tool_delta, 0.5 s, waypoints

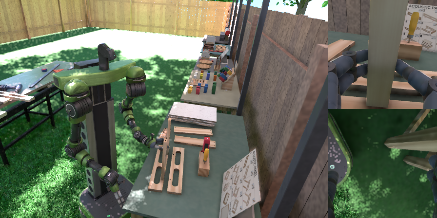R -240 1277 1062, 31 94 -16, 48 -30 -82, 126, tips 0 -75 146, 12 74 147, -12 74 147. L 79 984 1323, 99 -1 -11, -11 -1 -99, 31, tips 0 23 144, 12 -25 145, -12 -25 146. Base. Camera 1867, 3 46 89, 100 -6 0

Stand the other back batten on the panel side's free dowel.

R500500500500500500500 L490500499500499500485t500478491i500517494m500517494 B500500500
